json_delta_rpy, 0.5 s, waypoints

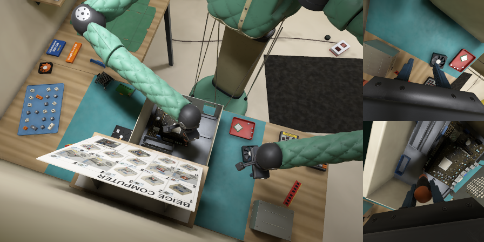R 648 127 180, 2 0 -100, -43 -90 -1, 32. L 607 423 204, 0 0 -100, -80 -60 0, 50. Base. Camera 901 297 1138, -28 -23 -93, -60 80 -1

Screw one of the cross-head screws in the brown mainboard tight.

{"right": {"position": {"x": 1.6, "y": 1.2, "z": -2.0}, "rotation": {"roll": 0.1, "pitch": 0.0, "yaw": -49.1}, "grip": 0.00}, "left": {"position": {"x": 0.1, "y": -0.2, "z": -0.1}}, "base": {"forward": -0.1, "left": -0.1, "turn_left": 0.0}}
